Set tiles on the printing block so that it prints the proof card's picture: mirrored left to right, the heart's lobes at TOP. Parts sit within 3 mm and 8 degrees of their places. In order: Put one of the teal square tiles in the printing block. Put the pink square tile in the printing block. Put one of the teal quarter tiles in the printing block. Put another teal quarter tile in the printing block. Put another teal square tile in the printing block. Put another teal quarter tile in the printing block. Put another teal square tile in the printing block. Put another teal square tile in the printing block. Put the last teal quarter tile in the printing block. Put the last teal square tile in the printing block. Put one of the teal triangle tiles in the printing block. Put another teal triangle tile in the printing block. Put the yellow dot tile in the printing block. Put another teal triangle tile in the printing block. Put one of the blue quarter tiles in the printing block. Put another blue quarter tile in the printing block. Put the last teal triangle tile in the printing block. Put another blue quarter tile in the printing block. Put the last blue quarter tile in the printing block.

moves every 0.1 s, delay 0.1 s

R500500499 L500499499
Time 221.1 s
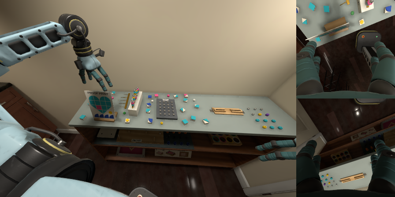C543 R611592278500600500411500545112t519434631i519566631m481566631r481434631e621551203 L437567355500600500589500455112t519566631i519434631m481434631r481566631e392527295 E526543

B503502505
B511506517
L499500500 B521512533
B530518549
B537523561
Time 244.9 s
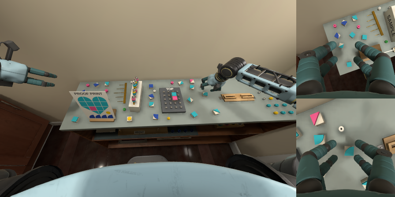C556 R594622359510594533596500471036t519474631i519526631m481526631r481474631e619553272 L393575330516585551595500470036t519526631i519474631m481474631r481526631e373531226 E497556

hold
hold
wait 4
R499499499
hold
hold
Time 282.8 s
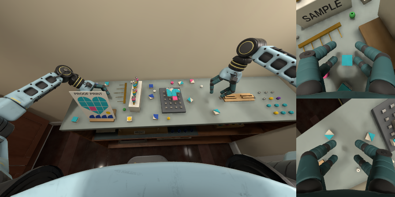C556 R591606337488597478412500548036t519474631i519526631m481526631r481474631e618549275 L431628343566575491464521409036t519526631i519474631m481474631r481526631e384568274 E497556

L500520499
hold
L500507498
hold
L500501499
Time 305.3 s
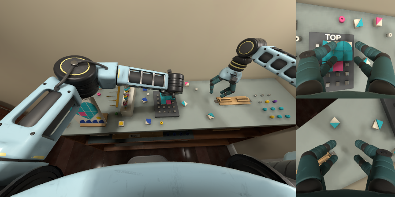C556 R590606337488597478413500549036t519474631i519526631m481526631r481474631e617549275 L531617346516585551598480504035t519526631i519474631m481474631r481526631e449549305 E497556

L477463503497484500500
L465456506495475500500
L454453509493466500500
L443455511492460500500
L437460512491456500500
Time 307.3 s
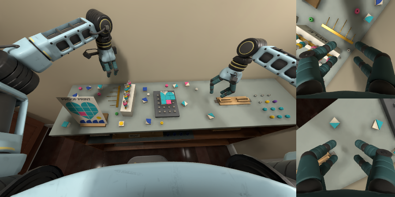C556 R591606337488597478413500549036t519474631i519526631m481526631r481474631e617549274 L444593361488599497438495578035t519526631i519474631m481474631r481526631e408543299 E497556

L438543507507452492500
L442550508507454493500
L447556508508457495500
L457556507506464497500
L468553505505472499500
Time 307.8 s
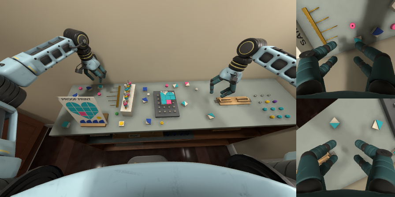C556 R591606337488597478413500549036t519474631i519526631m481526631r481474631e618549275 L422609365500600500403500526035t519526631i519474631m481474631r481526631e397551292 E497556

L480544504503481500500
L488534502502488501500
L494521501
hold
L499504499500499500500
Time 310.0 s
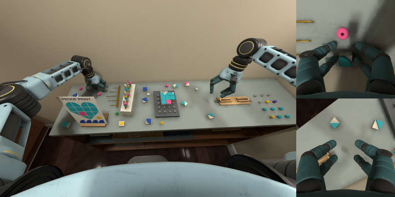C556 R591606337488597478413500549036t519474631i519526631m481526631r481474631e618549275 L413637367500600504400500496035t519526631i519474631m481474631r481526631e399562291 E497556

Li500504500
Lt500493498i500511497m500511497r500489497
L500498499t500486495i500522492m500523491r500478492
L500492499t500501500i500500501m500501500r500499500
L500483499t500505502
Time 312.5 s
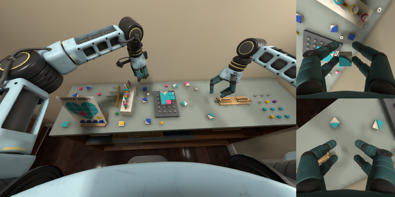C556 R590606337488597478413500549036t519474631i519526631m481526631r481474631e617549275 L490596354508599506460497592025t519520631i519479631m481479631r481521631e424546304 E497556

L541563492498525503500
L533556494499520503500
L524544496499515502500r500496499
L516533497500510502500
L508520498500506501500m500504499
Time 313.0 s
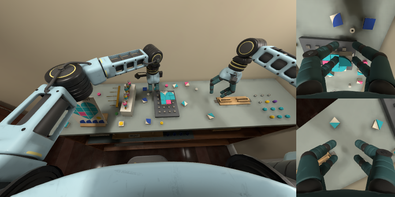C556 R590606337488597478413500549036t519474631i519526631m481526631r481474631e617549274 L506618351505600500492500600025t519520631i519479631m481479631r481521631e441556305 E497556

hold
hold
hold
hold
hold
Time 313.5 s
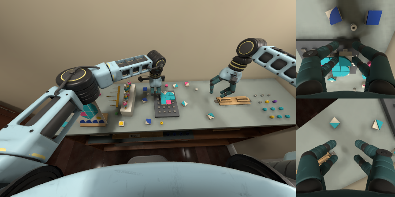C556 R590606337488597478413500549036t519474631i519526631m481526631r481474631e617549275 L509623351504600500497500600025t519520631i519479631m481479631r481521631e445558305 E497556

L499504499
L498509498500499500500
L498513498
L499514498
L500512499
L501510499
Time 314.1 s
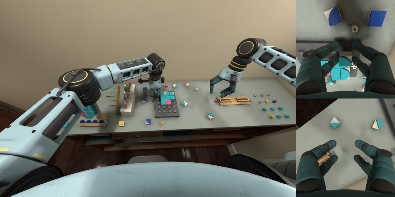C556 R590606337488597478413500549036t519474631i519526631m481526631r481474631e617549275 L509627351504600500496500600025t519520631i519479631m481479631r481521631e446560304 E497556

L501507499
L500505499r500495499
L499503499m500505499
hold
hold
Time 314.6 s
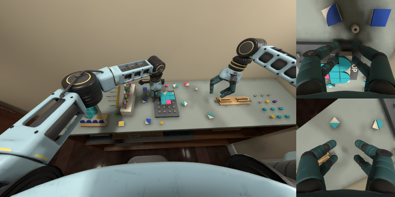C556 R590606337488597478413500549036t519474631i519526631m481526631r481474631e617549275 L509630351504600500496500600025t519520631i519479631m481479631r481521631e447561304 E497556

hold
Lt500506500i500495500m500499499r500501499
Lr500502499
Lm500498499r500503499
Lm500498499r500503499
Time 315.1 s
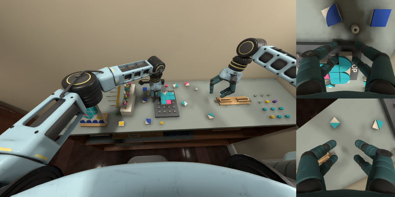C556 R590606337488597478413500549036t519474631i519526631m481526631r481474631e617549275 L509630351504600500496500600033t519525631i519476631m481478631r481522631e447562304 E497556

L499497499m500497500r500503500
L499491498
L498482498m500498501r500502501
L496468497r500501501
L491455495
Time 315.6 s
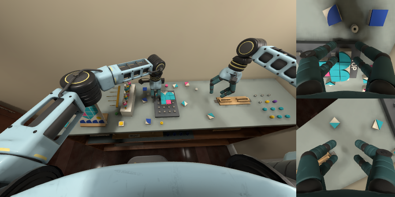C556 R590606337488597478413500549036t519474631i519526631m481526631r481474631e617549275 L509627351504600500496500600035t519526631i519474631m481475631r481526631e446561304 E497556

L481441492501500501500
L469432488
L457430484502501503500
L447431480502502504500
L439437477502503505500e443466490
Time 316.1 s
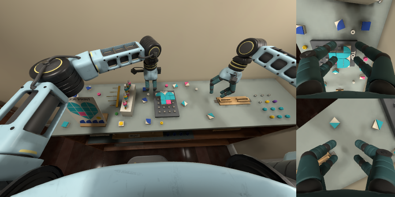C556 R590606337488597478413500549036t519474631i519526631m481526631r481474631e617549275 L500605348503600502496498600036t519526631i519474631m481474631r481526631e435551306 E497556

L433443475502503505500
L428450473502503506500
L424456471502502506500
L421462470503502507500
L419467470503502507500
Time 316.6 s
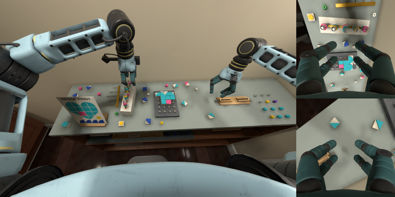C556 R590606337488597478413500549036t519474631i519526631m481526631r481474631e617549275 L474584339497600507500493600036t519526631i519474631m481474631r481526631e411539300 E497556

L418472469503503506500
L416476468503502506500
L415481468503502506500
L414485468503502506500
L414489467503502506500
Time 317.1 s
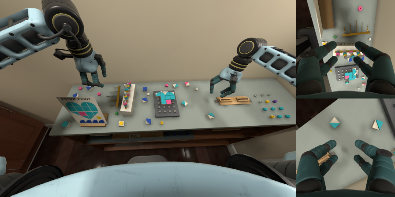C556 R591606337488597478413500549036t519474631i519526631m481526631r481474631e617549275 L443574328490599513504488599036t519526631i519474631m481474631r481526631e388537283 E497556

L414493467503502507500
L414498467503502507500
L414503467503502507500
L415511466502502508500
L418519467503502509500
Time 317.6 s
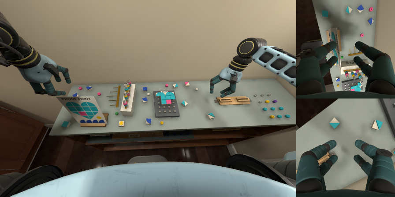C556 R591606337488597478413500549036t519474631i519526631m481526631r481474631e618549275 L411572317483597518508483598036t519526631i519474631m481474631r481526631e373542255 E497556

L424532468503502510500
Re498500501 L432546471503502510500e504517427
Re498500501 L446561476502502509500e508513439
Re498500501 L459573481502502508500e509509453
Re498500501 L473582486502502506500e507503468
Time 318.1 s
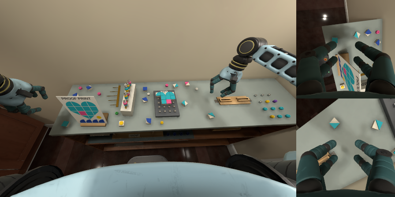C556 R591605337488597478413500549036t519474631i519526631m481526631r481474631e618549275 L384587307473594522512480597036t519526631i519474631m481474631r481526631e371548227 E497556

L483586489
L490580491501501503500
L495569493501501502500
L498554495501501501500
L499540496
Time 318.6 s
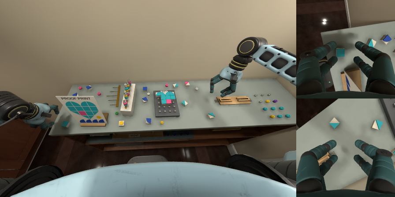C556 R591605337488597478413500549036t519474631i519526631m481526631r481474631e618549275 L378616304469592524514480597036t519526631i519474631m481474631r481526631e373548220 E497556

L500525497
hold
hold
hold
hold
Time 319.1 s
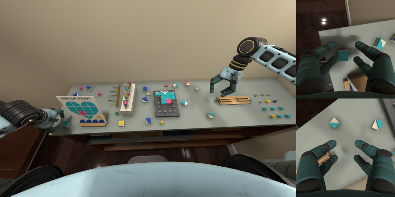C556 R591605337488597478413500549036t519474631i519526631m481526631r481474631e618549275 L378624303469592525515479597036t519526631i519474631m481474631r481526631e372548222 E497556

hold
hold
hold
L501500500
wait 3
L500504499
L501509500500501500500
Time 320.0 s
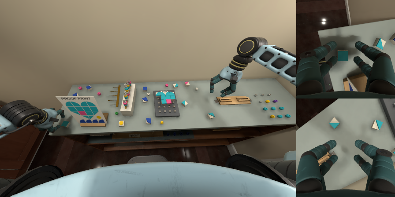C556 R591605337488597478413500549036t519474631i519526631m481526631r481474631e618548275 L378625304469592525515479597036t519526631i519474631m481474631r481526631e372548222 E497556

L501516500
L500520500
L500521499
L500518499
L500512498
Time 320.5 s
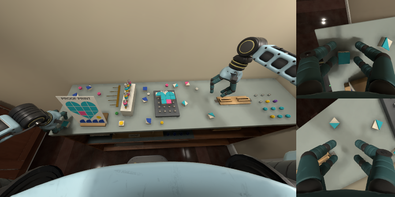C556 R591605337488597478413500549036t519474631i519526631m481526631r481474631e618548275 L379631304469592525516479597036t519526631i519474631m481474631r481526631e371548225 E497556

hold
hold
hold
hold
Lt500495500i500505500m500505500r500495500
hold
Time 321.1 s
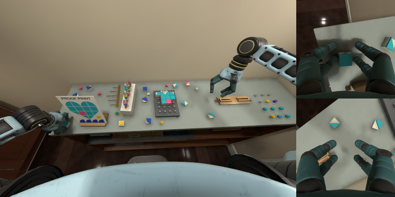C556 R591605337488597478413500549036t519474631i519526631m481526631r481474631e618549275 L379633304469592525516479597035t519526631i519474631m481474631r481526631e371549226 E497556

Lt500498500i500501500m500502500r500498500
Lt500493498i500512497m500511497r500489497
L500496500t500487495i500521492m500521492r500478492
L500488500t500484494i500525489m500525489r500474489
L500476499t500504502i500493502m500500501r500501501
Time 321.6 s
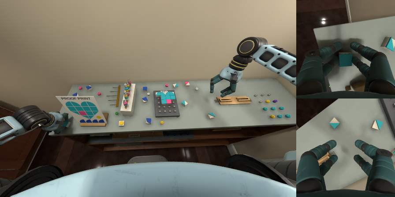C556 R591605337488597478413500549036t519474631i519526631m481526631r481474631e618548275 L379633304469592525516479597006t519514628i519491627m481480631r481520631e371548226 E497556

L500463499
L500447499500501500500t500510504
L500433500499503499500m500501500
L502422500498505499500
L505416501498507499500m500502499r500499499
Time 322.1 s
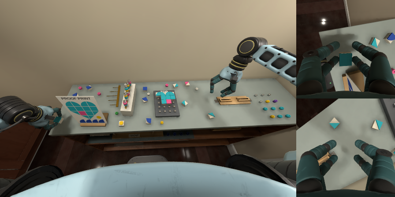C556 R591605337488597478413500549036t519474631i519526631m481526631r481474631e618549275 L378616304470592525517479596024t519520631i519480631m481478632r481522632e372547220 E497556

L512415502498510499500
L520416503498514498500r500498499
L531422505497518498500
L544429508497522498500m500502499
L556441512498525499500
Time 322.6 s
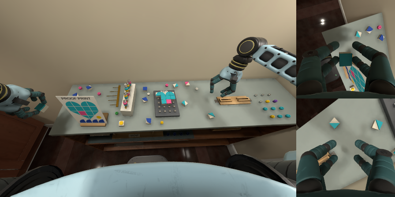C556 R591605337488597478413500549036t519474631i519526631m481526631r481474631e618549275 L385585306476593527532481593025t519521631i519480631m481478631r481522631e373546219 E497556

L567454516498526499500r500497499
L574468519499526499500
L579479522500525499500
L581488524500524499500m500503500e507484571
L583495525501523499500r500497500e513479572
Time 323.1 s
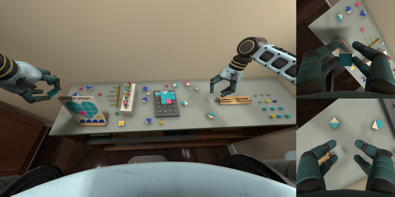C556 R591605337488597478413500549036t519474631i519526631m481526631r481474631e618549275 L411570313486594531560483578025t519521631i519480631m481478631r481521631e370545239 E497556

L583501526501522500500e519478572
L582506526501521500500e526480571
L582511526501520499500
L581515527501519499500m500504499
L581519526502519498500
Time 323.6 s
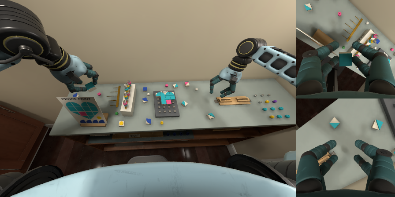C556 R591606337488597478413500549036t519474631i519526631m481526631r481474631e617549275 L442572323495594534579483559025t519521631i519480631m481478632r481521631e377538267 E497556

L581523526502519498500
L579528525502519498500
L578532525502519498500r500496499
L576536524503519498500
L574540523503519498500m500504498e553514537
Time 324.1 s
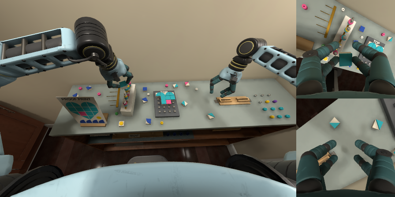C556 R591606337488597478413500549036t519474631i519526631m481526631r481474631e617549275 L472581333505594535591481538025t519521631i519480631m481479631r481521631e395538289 E497556

L571545522503519499500
L568550521503518499500
L564555520503517499500m500504499
L559560519502515498500
L551561516502513498500
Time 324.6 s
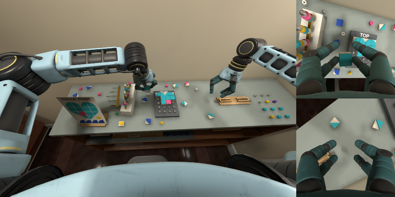C556 R590606337488597478413500549036t519474631i519526631m481526631r481474631e617549275 L498599342513593535597480515025t519521631i519480631m481479631r481521631e415545302 E497556

L541559512502510499500
L530550508502507499500r500496498
L520540504502505499500m500505499
L512527502
L506516500r500496499
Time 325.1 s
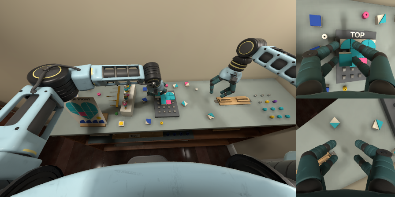C556 R590606337488597478413500549036t519474631i519526631m481526631r481474631e617549275 L512619347518592534598480504025t519521631i519480631m481479631r481521631e429555305 E497556

hold
hold
Lr500495499
hold
hold
Lm500505500
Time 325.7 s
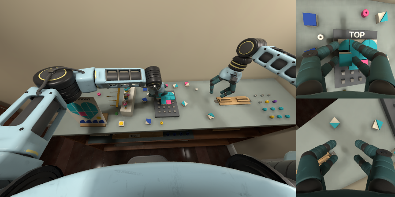C556 R590606337488597478413500549036t519474631i519526631m481526631r481474631e617549275 L513622347519592535598479503025t519521631i519480631m481479631r481521631e431558305 E497556

hold
L498499499r500495500
Lm500505499
hold
Lm500505498
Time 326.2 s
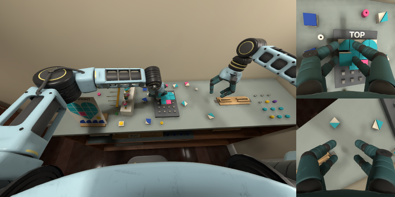C556 R590606337488597478413500549036t519474631i519526631m481526631r481474631e617549275 L513622347519592535598479503025t519521631i519480631m481479632r481521632e430558305 E497556

hold
hold
Lm500505498r500495498
hold
L498502499
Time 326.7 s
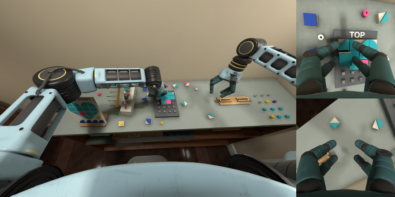C556 R590606337488597478413500549036t519474631i519526631m481526631r481474631e617549275 L513622347519592535598479503025t519521631i519480631m481479631r481521632e430558305 E497556

L498505499
L498509499
L499511499
L500511499
L500510500
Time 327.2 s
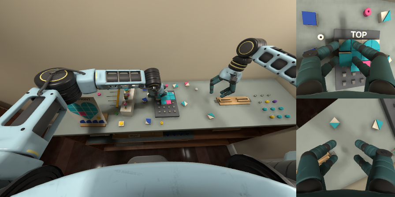C556 R590606337488597478413500549036t519474631i519526631m481526631r481474631e617549275 L513624347519592535598479503025t519521631i519480631m481479631r481521631e430559305 E497556

L500507500
L500504500m500506498
hold
hold
hold
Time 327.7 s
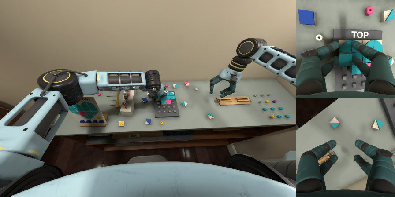C556 R590606337488597478413500549036t519474631i519526631m481526631r481474631e617549275 L513627347519592535598479503025t519521631i519480631m481479631r481521631e431560305 E497556

Lt500505500i500494500m500500499r500500499
Lm500499499r500501498
Lm500498499r500502498
Lt500502500m500498500r500502499
Lm500497500r500502500
Lm500497501r500503501
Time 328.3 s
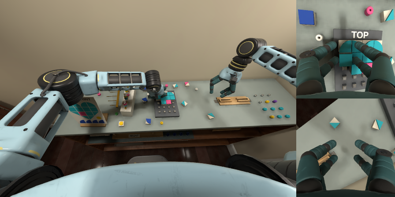C556 R590606337488597478413500549036t519474631i519526631m481526631r481474631e617549275 L513627347519592535598479503035t519526631i519474631m481477630r481523630e431560305 E497556

hold
Lr500502501
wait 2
L499491498
L498482498
L495468499500500501500
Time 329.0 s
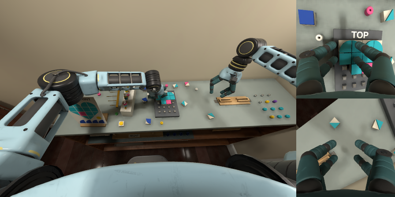C556 R590606337488597478413500549036t519474631i519526631m481526631r481474631e617549275 L513626347519592535598479503036t519526631i519474631m481474631r481526631e431560305 E497556

L489456499499501501500
L477443501499504502500
L465435502498507503500
L452433503498511505500
L441435503498514506500
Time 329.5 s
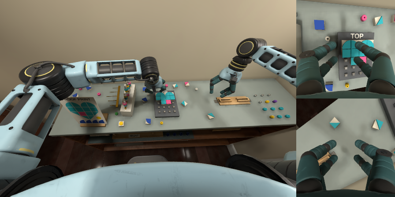C556 R590606337488597478413500549036t519474631i519526631m481526631r481474631e617549275 L508610348518592534598481500036t519526631i519474631m481474631r481526631e425552305 E497556

L432443503498516506500
L425452503497518506500
L419463504497520506500
L415472504498521506500
L413484504498522506500
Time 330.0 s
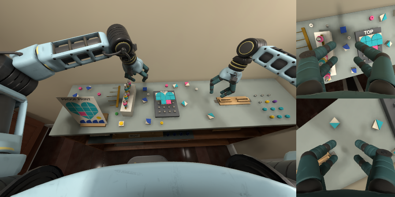C556 R590606337488597478413500549036t519474631i519526631m481526631r481474631e617549275 L483589349517595528597488481036t519526631i519474631m481474631r481526631e406543298 E497556

R498499499 L411495504499522506500
R493499498499502502500 L410505504499521505500e459506464
R486499498497503504500e497504506 L410515504499521505500e462507462
R475499498495506508500 L412523503500520505500
R465501498493509511500 L414529503500520505500
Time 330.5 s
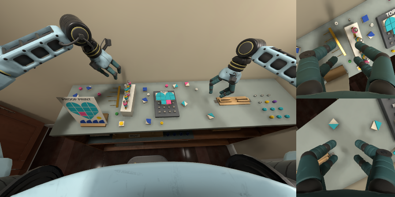C556 R589607337486596478413499550036t519474631i519526631m481526631r481474631e617549275 L450587351518596521589493454036t519526631i519474631m481474631r481526631e388544284 E497556

R452506497490512516500 L417534503501519504500
R443514496489514520500 L420538503501519504500
R439524495489514522500 L423544502501517503500
R440532495490514523500 L427548502501516503500
R448536495492511520500 L437548501501512503500
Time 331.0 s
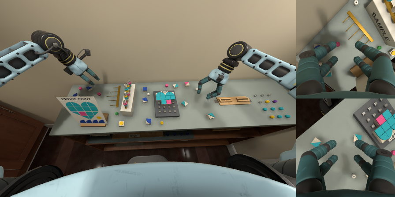C556 R572609336464588470423489562036t519474631i519526631m481526631r481474631e615553279 L419600353519597517574497433036t519526631i519474631m481474631r481526631e380549273 E497556

R459536496494509517500e491518509 L449545500502509502500
R472532497496506512500 L463537500
R483526497498505508500 L475528500501503501500
R491517498 L486517500501502501500
R496509498
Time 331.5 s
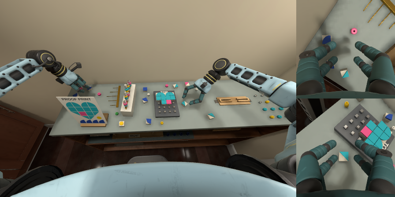C556 R556622335443576468433480572036t519474631i519526631m481526631r481474631e612559282 L400616354519597516566500425036t519526631i519474631m481474631r481526631e378553269 E497556

L498503499
hold
R500500499
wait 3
L501499499
L502499499
hold
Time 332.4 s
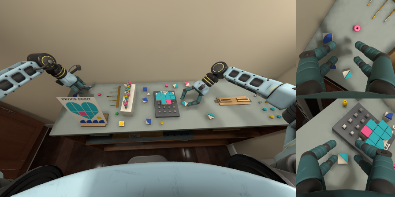C556 R554624335441575469435479573036t519474631i519526631m481526631r481474631e612560282 L398619354518597516565500424036t519526631i519474631m481474631r481526631e378554269 E497556

hold
hold
hold
R500504499
R500509499
R501516499
